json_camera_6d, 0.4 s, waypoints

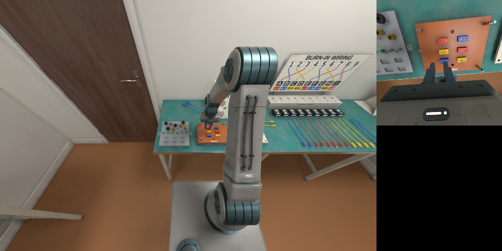R 130 10 828, 0 63 78, 100 0 0, 20. Base. Camera 1571, 0 -63 -78
{"arm": {"position": [0.130, 0.010, 0.828], "rotation": [0.002, -0.777, 0.629, 1.000, 0.001, -0.002], "gripper": 0.020}, "base": [0.000, 0.000, 0.000]}

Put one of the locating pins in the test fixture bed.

{"arm": {"position": [-0.008, 0.013, 0.875], "rotation": [0.001, -0.776, 0.631, 1.000, 0.001, -0.001], "gripper": 0.020}, "base": [0.000, 0.000, 0.000]}
